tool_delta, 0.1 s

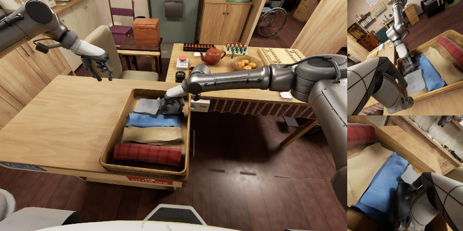R -1 544 483, 0 100 0, -99 0 15, 31, tips 13 18 134, 16 83 135, 7 47 80, -11 43 71. L -286 355 489, 0 100 0, -99 0 -10, 14, tips 15 -29 134, 16 -72 135, 7 -47 80, -11 -43 71. Base. Camera 577, 0 78 63, 100 0 0

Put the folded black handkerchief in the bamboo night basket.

R503500504500500500499t500500500i500500500m500500500r500500500 L500500500500500500499t501500500i500500500m500500500r500500500 B500500500
